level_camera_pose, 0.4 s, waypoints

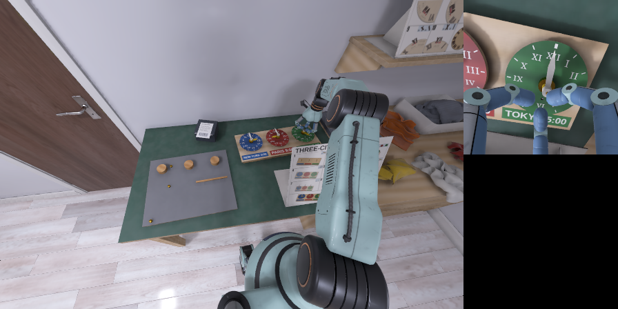R 416 649 618, 0 100 0, 99 0 -12, 17, tips 0 -16 132, 14 8 132, -14 8 132. Base. Head -7 56. Camera 734, 0 83 56, 100 0 0
R604662404500600500599500488017t500500500i500500500m500500500 B500500500 E500500

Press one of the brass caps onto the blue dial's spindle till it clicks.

R584660396500600499600500501018t500499501m499501501
